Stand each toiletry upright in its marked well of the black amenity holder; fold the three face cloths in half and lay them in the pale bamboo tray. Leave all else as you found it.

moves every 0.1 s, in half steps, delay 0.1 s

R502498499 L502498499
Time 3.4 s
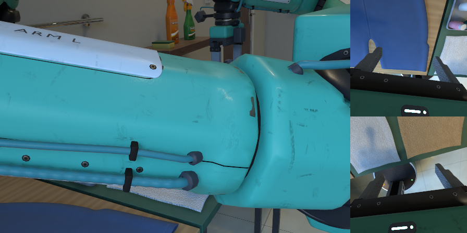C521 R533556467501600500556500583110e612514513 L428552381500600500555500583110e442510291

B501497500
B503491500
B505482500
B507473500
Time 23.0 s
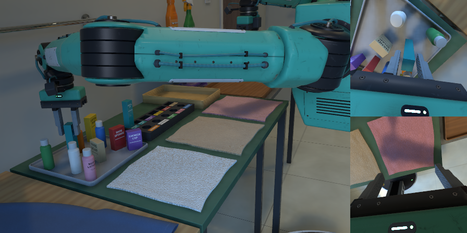C521 R566556566501600500556500583110e646514612 L421590458500600500400500508035e475525382

hold
L502498499501500502496
hold
L502498499500500500496
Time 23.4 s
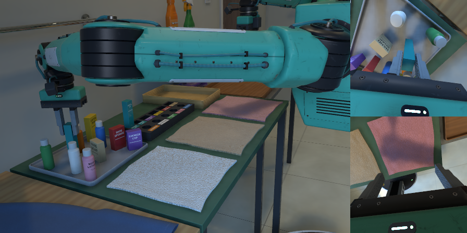C521 R566556566501600500556500583110e646514612 L421589458500600501400500508027e475525382

hold
L502498499500500500496
hold
L502498499500500500496
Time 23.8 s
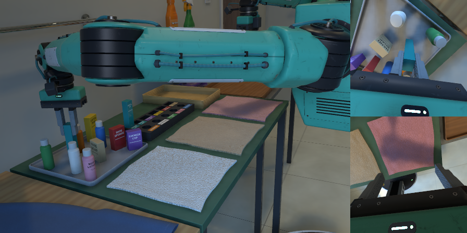C521 R566556566501600500556500583110e646514612 L421589457500600500400500508022e475525382

hold
hold
hold
L503488501e498490508
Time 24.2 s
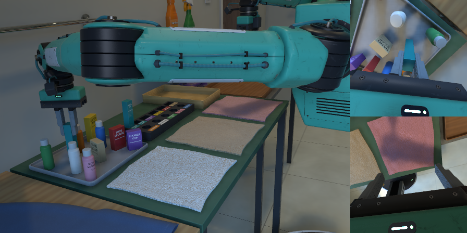C521 R566556566501600500556500583110e646514612 L421590457500600500400500508022e475525382

L503476501
L502456499
L503440498
L502424499
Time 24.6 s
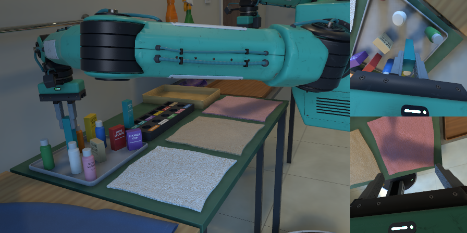C521 R566556566501600500556500583110e646514612 L421583457500600500400500508022e475522382

L502416499
L503412501498502501500e505464511
L505414504498506501500e504462517
L515422519500508500500e501468523
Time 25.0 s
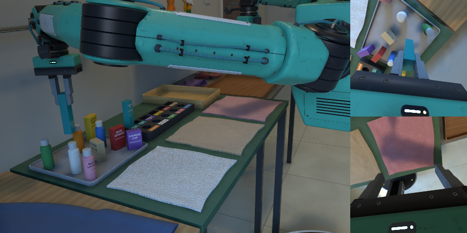C521 R566556566501600500556500583110e646514612 L421565458500600500400500509022e476516382

L526440536500512500500
L540464553500514500500
L547486565500514500500
L551498570500514500500
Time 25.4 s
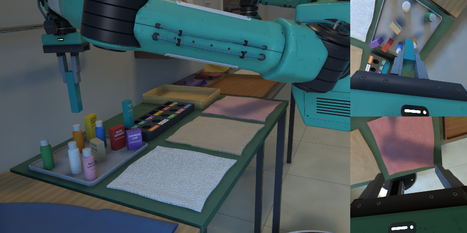C521 R566556566501600500556500583110e646514612 L428554467500600500402500518022e476510387

L549500571500512500500e494488549
L551500570500512500500
L551498570500514500500
L551498570500514500500
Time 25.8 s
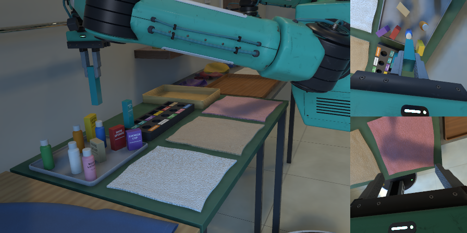C521 R566556566501600500556500583110e646514612 L438554483500600500404500528022e475508397

L551498570500514500500
L551500570500514500500e501492559
L549498571502512499500e503490560
L549498571502512499500e505494562
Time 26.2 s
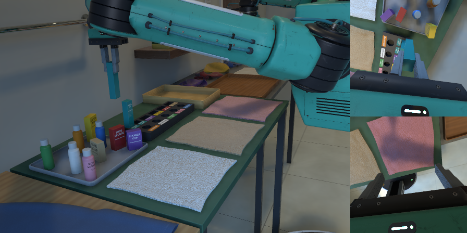C521 R566556566501600500556500583110e646514612 L448555499500600499407500538022e475507409

L548502566500512500500e505498562
L543522558501510502500e502508554
L532544546501508502500e499520542
L518566524e495530525
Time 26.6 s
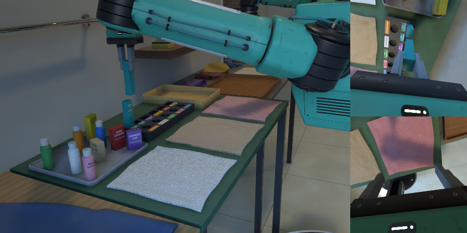C521 R566556566501600500556500583110e646514612 L458558513499600500411500545022e475506421

L507578507e492536510
L501576497502500499500e491536501
L499564496
L502544496
